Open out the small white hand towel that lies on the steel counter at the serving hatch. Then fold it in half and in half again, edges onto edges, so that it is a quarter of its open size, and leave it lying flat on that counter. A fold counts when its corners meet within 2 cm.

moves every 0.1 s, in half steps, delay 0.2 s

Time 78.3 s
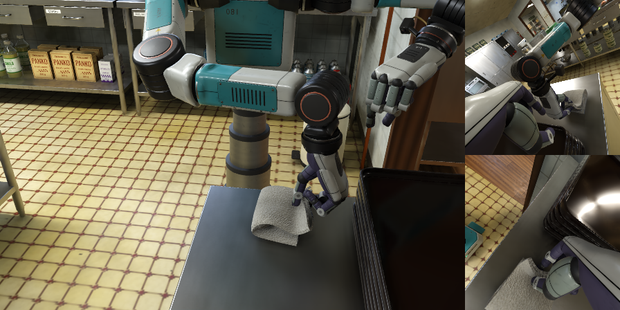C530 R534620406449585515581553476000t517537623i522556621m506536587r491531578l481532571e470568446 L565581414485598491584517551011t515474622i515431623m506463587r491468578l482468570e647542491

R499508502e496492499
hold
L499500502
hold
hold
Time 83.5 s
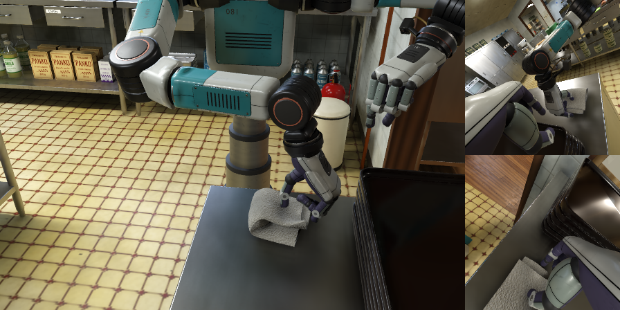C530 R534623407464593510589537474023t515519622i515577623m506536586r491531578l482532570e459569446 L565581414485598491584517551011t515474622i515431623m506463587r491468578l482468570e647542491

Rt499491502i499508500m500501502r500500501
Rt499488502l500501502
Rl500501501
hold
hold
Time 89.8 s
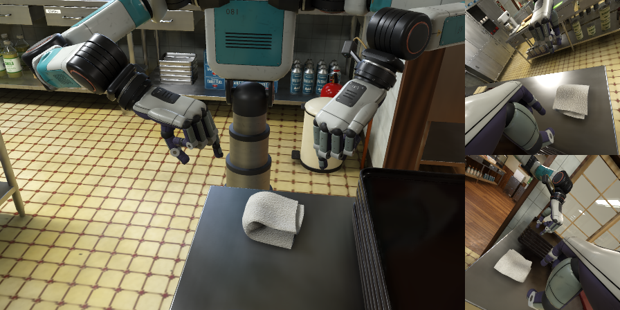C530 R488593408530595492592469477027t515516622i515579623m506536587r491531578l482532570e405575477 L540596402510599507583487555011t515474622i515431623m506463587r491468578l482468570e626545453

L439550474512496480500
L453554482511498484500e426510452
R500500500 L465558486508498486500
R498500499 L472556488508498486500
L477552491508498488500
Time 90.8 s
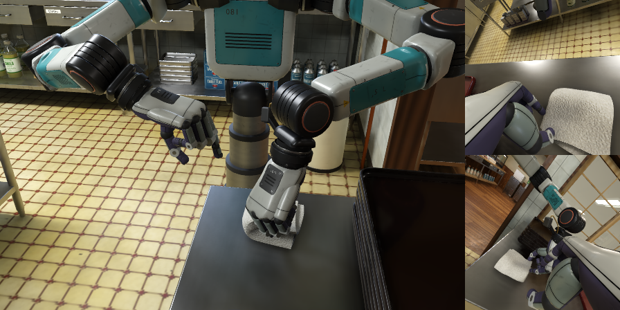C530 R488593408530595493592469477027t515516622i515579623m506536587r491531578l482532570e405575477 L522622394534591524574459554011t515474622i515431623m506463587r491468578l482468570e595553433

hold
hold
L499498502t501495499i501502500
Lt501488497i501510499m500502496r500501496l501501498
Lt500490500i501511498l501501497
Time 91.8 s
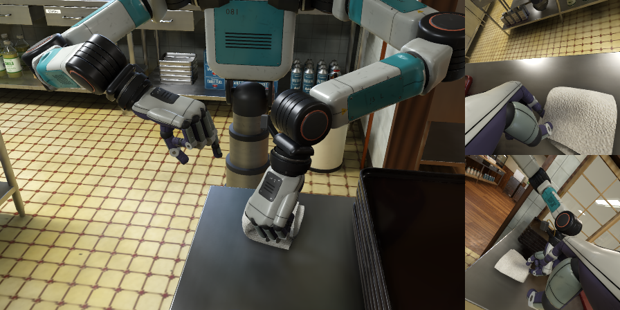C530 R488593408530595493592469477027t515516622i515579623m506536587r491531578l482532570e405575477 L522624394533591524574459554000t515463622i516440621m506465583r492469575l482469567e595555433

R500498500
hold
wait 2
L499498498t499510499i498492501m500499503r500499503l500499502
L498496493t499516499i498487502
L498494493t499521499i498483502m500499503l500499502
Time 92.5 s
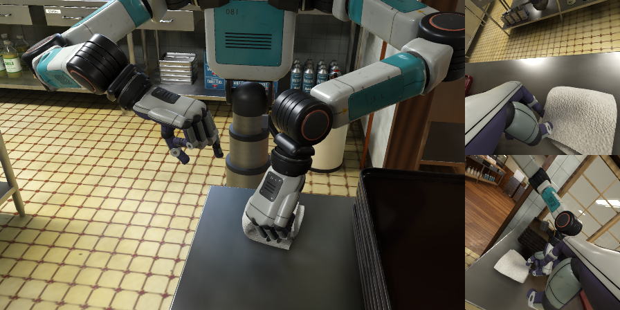C530 R488593407530595493592469477027t515516622i515579623m506536587r491531578l482532570e405575477 L522624394533591524574459554000t516463622i516440621m506465583r492469575l482469567e595554433

L498494493t500511500i500491501l500499502
L500494494500496500500t500503500i500498500l500500502
L501492496502492499500t500498501
L503492497502486499500t500497500
L503494497503478497500i500501500e495488496
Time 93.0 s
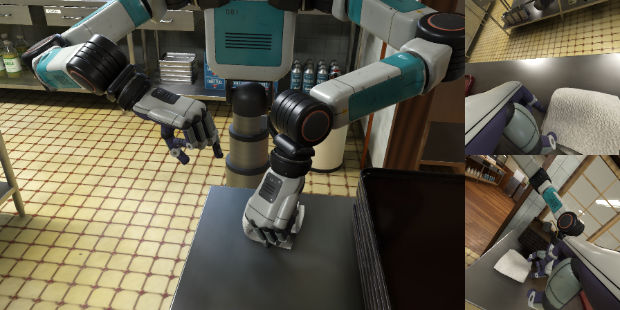C530 R488593408530595493592469477027t515516622i515579623m506536587r491531578l482532570e405575477 L522623392533591525572459555021t515481622i515425623m506464587r492468578l482468570e594554433

L503494497503476497500
L502492499503478497500
L504494499503478497500
L505494497503476497500
L506494500505476497500
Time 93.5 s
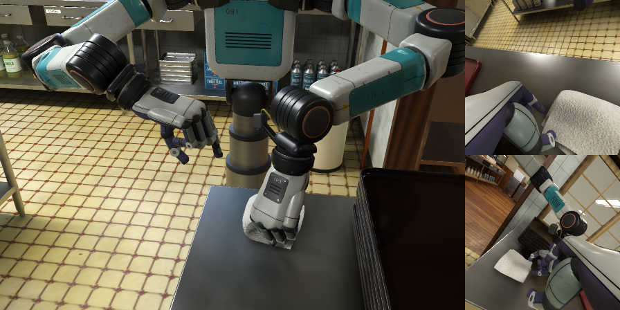C530 R488593407530595493592469477027t515516622i515579623m506536587r491531578l482532570e405575477 L522621392529589535557455568018t515478622i515427623m506464587r492468578l482468570e593552432

L506494500505478497500
L504496499503486497500
hold
hold
hold
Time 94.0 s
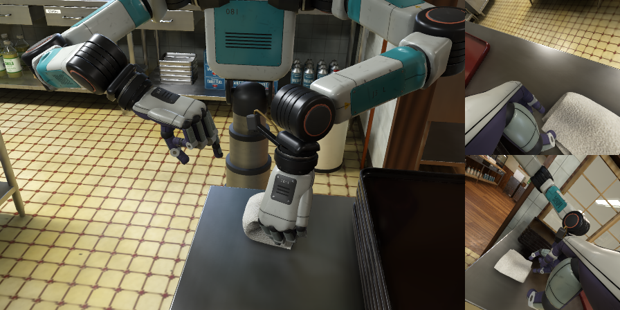C530 R488593408530595493592469477027t515516622i515579623m506536587r491531578l482532570e405575477 L523620391525587542545451575018t515478622i515427623m506464587r492468578l482468570e592552432

L501508502
L503516503
L503522503
L504522501
L502512501
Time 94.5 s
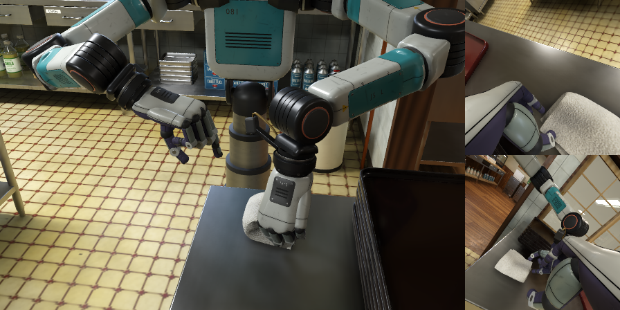C530 R488593408530595492592469477027t515516622i515579623m506536587r491531578l482532570e405575478 L524623392525587542545451575018t515478622i515427623m506464587r492468578l482468570e592553432

L502502501
hold
Li500498499
Lt501493500i500498500
L499502502t502485500i499497500
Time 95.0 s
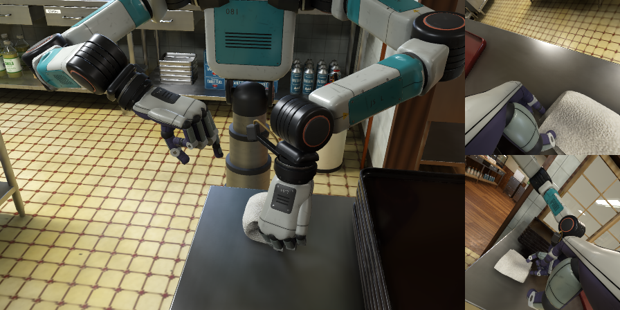C530 R488593407530595493592469477027t515516622i515579623m506536587r491531578l482532570e405575477 L524625392525587542545451575017t515478622i515428623m506464587r492468578l482468570e592554432

Li500502500
Li500503500
Li500504500
Lt500498500i500504500
Li500501500
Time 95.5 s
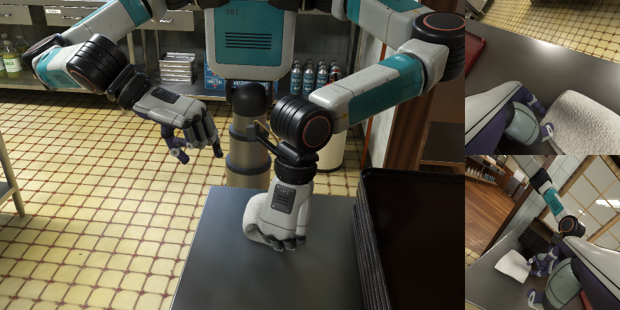C530 R488593408530595493592469477027t515516622i515579623m506536587r491531578l482532570e405575477 L524625392525587542545451575002t517465622i515431623m506464587r492468578l482468570e592554432

Li501495500
Li503493501
Li505493501
Li505493501
L500502500i506493500
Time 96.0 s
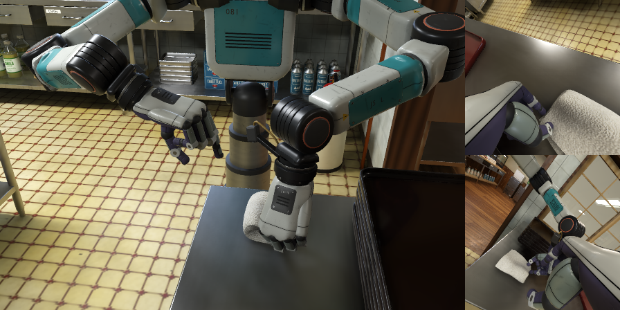C530 R488593408530595493592469477027t515516622i515579623m506536587r491531578l482532570e405575477 L524625392525587542545451575002t517463622i518428623m506464587r492468578l482468570e592554432

L498502501
L498502501i501493500
Li496493499
L502502501500500500500i494493499
Lt501495499i497491499
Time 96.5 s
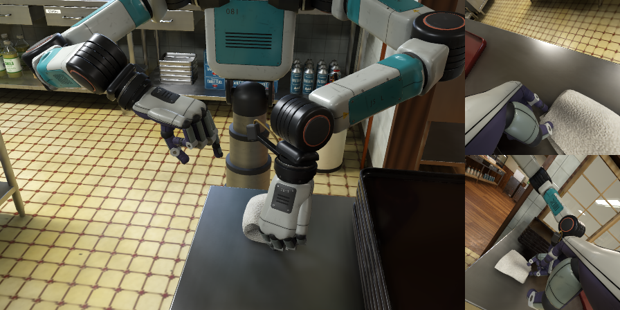C530 R488593408530595492592469477027t515516622i515579623m506536587r491531578l482532570e405575477 L524625392525587542545451575003t517463622i521427624m506464587r492468578l482468570e592554432

Li502496500
Li505505501
Li504507501
Li504508500
Li503505500
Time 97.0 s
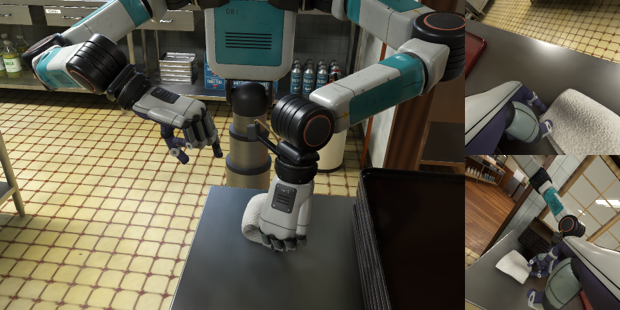C530 R488593407530595493592469477027t515516622i515579623m506536587r491531578l482532570e405575477 L524625391525587542545451575000t517460622i522429624m506464587r492468578l482468570e592554432

L501500502i501498500
Li498494500
Li497492500
Li495492500
L500502500i495493500
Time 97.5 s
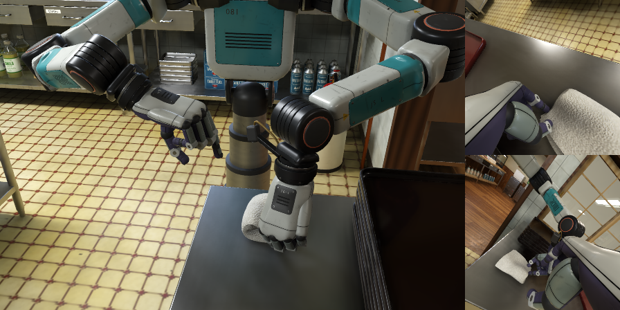C530 R488593408530595492592469477027t515516622i515579623m506536587r491531578l482532570e405575478 L524625392525587542545451575000t518460622i523429624m506464587r492468578l482468570e592554432

L502502499i495493499
hold
Li500493500
L502492499i504493500
L504480495i506493500
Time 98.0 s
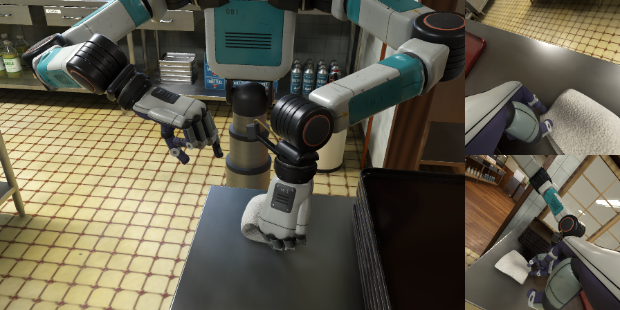C530 R488593408530595493592469477027t515516622i515579623m506536587r491531578l482532570e405575477 L524624392525587542545452575000t518460621i518427624m506464587r492468578l482468570e592554432

L502472494i507493500
L501468498i502495499
L509464505495506505500i499498500e525478507
L521460514487512511500i497503500e553476519
L533456524481514515500i498506500
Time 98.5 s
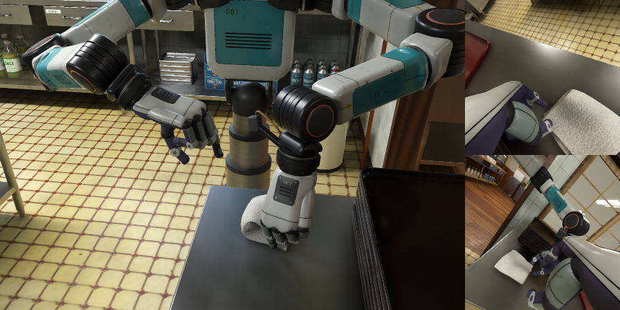C530 R488593408530595493592469477027t515516622i515579623m506536587r491531578l482532570e405575477 L524618391525588541546452575004t518459621i524417623m506464587r492468578l482468570e595550432

R501498502 L539454530479516517500i499503500
L539456530479518517500i499502499
R498500499 L537458529480520517500i499502499
L539460532480520517500
R499498502 L540462536480518519500
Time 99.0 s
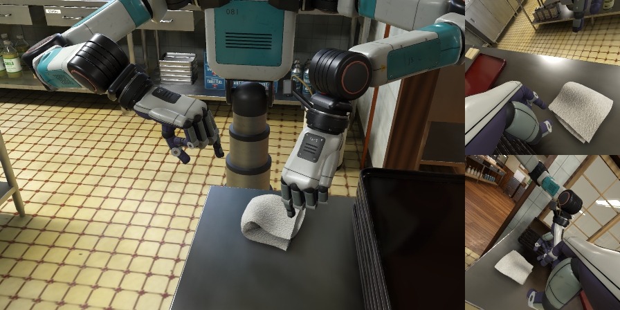C530 R488593407530595493592469477027t515516622i515579623m506536587r491531578l482532570e405575477 L535606398515597518565477573001t518459621i521422623m506464587r492468578l482468570e617547445

L543464539479516521500
L548466543481516522500
L549468547483516522500
L550472550483516522500
L550472550483516524500
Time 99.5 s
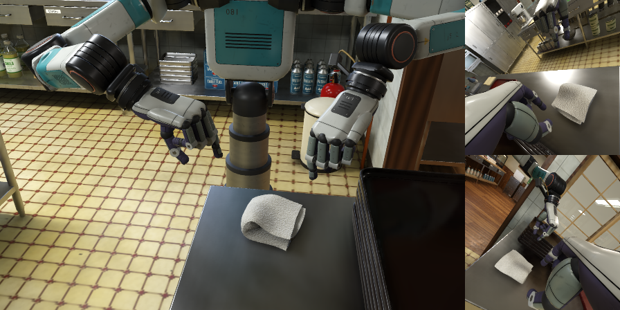C530 R488593408530595493592469477027t515516622i515579623m506536587r491531578l482532570e405575477 L545597407498600499577502564000t518459621i521423623m506464587r492468578l482468570e637546468

L548474549485514523500
L530484532490508514500
L509494511496504505500
hold
L501502498
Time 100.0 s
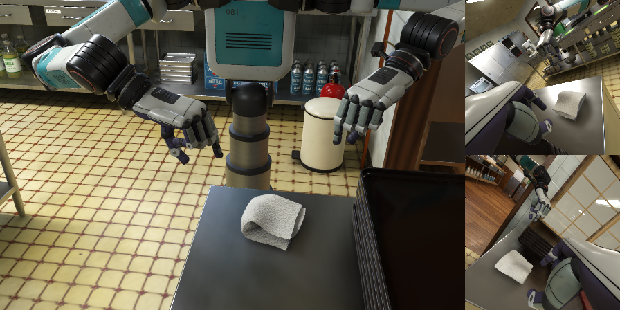C530 R488593408530595492592469477027t515516622i515579623m506536587r491531578l482532570e405575478 L555590417480597486582524552000t518459621i521423623m506464587r492468578l482468570e646543489

L502500501
hold
hold
hold
L498498499
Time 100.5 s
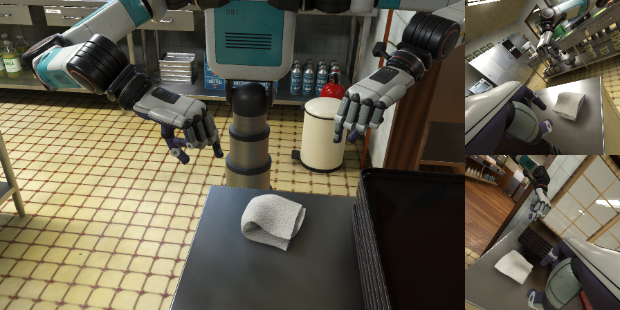C530 R488593407530595493592469477027t515516622i515579623m506536587r491531578l482532570e405575477 L555591417480597487581524553000t518459621i521423623m506464587r492468578l482468570e646543489

L499498502
R499498502 L499498502
hold
R498500499
R514506496500502500500 L498500499
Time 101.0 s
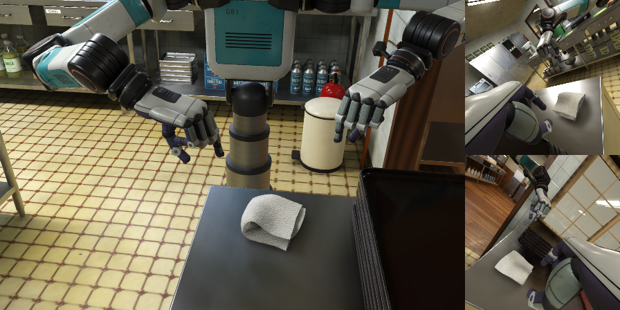C530 R488593408530595493592469477027t515516622i515579623m506536587r491531578l482532570e405575477 L555591417480597487581524553000t518459621i521423623m506464587r492468578l482468570e646543489

R547522482499506502500
R573536471501508502500
R582538469501510502500
R581538471499510502500
R579538473499510502500
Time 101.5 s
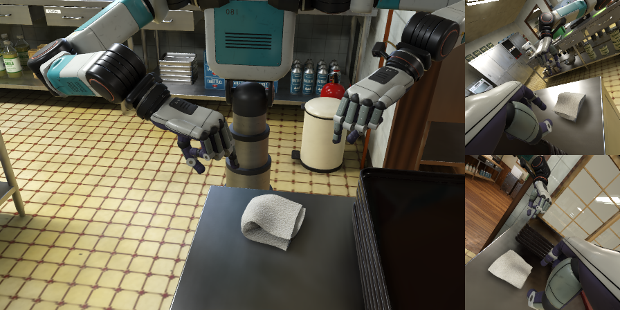C530 R502600402528596492591471471027t515516622i515579623m506536587r491531578l482532570e414578470 L555591417480597487582524553000t518459621i521423623m506464587r492468578l482468570e646544488

R567540476499508502500
R545542482499506502500e534510485
R523544492
R509538496
R505534497
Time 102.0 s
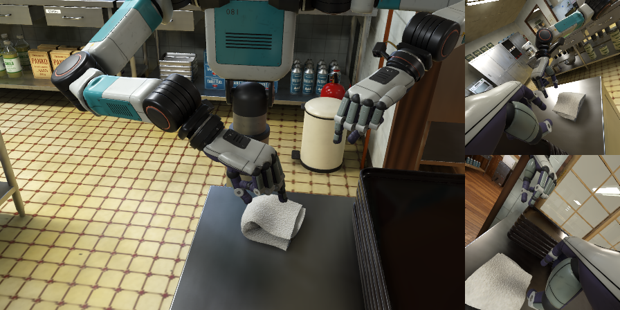C530 R516610396526596491590473466027t515516622i515579623m506536587r491531578l482532570e425582464 L555591417480597487582524553000t518459621i521423623m506464587r492468578l482468570e646543489

R502526499
R499522502
R498520499
R498520499
R500520500t499500500
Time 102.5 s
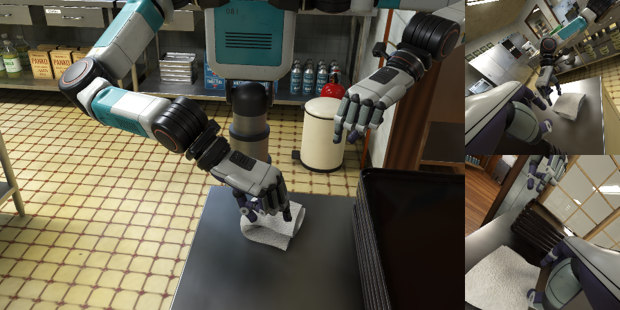C530 R517619396526596490590472466027t515516622i515579623m506536587r491531578l482532570e427586465 L555591417480597487582524553000t518459621i521423623m506464587r492468578l482468570e646543489

R499516502
hold
Rt499500500
hold
hold
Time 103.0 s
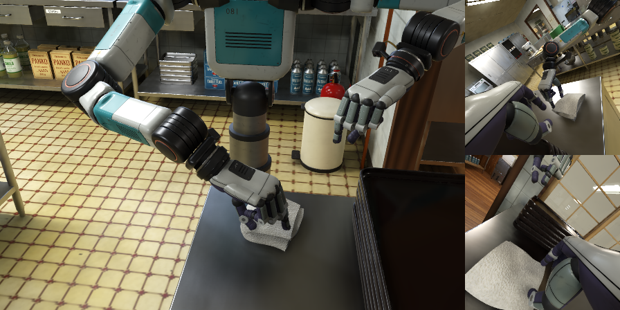C530 R517622396526596490590472466026t515517622i515579623m506536587r491531578l482532570e428587466 L555591417480597487582524553000t518459621i521423623m506464587r492468578l482468570e646543489

R498482499t499499501
R498460499
R490448505
R476446512498498499500
R453444518499494498500t501500500
